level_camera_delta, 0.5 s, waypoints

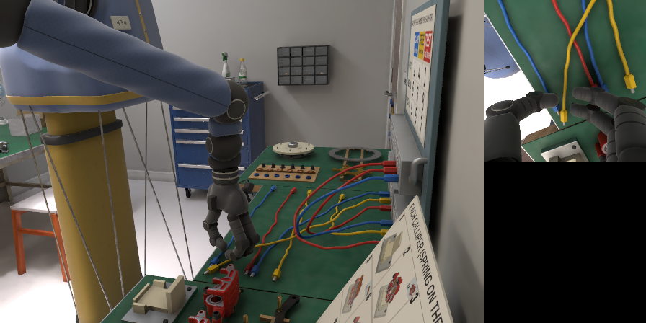R -54 470 831, -2 100 -1, 68 0 -73, 20, tips 0 -22 159, 15 21 160, -15 19 160. Base. Camera 499, -1 29 96, 100 5 0

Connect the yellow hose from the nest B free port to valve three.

R496524498499501500493t500504499i500497499m500497499 B500500500
